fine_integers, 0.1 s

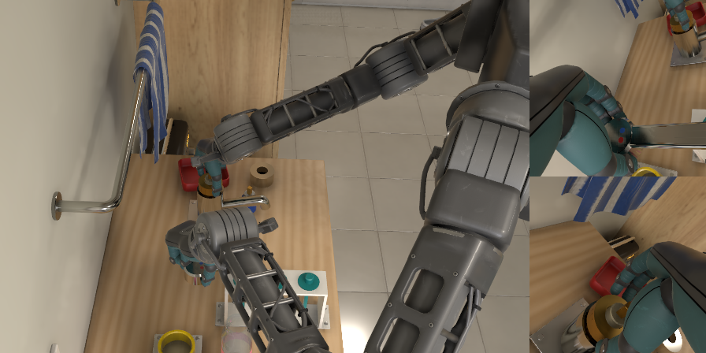R 553 -59 114, 1 1 -100, 72 -69 0, 53, tips 15 13 124, 24 81 126, 6 81 125, -10 41 66. L 430 236 207, 0 0 -100, -88 47 0, 36, tips 16 -20 124, 24 -71 126, 7 -71 126, -10 -43 56. Base. Camera 60 919 1155, 26 -68 -68, -91 -40 5
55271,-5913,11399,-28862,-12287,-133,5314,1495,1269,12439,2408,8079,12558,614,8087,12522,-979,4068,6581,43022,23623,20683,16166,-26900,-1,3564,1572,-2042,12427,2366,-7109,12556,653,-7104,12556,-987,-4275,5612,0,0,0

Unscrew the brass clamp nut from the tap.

55230,-5797,11263,-30942,-5630,33,4465,1544,1520,12439,2407,7566,12559,614,7591,12522,-980,4062,6532,43004,23623,20707,16158,-26893,12,2047,1930,-5444,11325,2109,-5127,11962,621,-5490,12008,-984,-4198,5571,10,-8,1
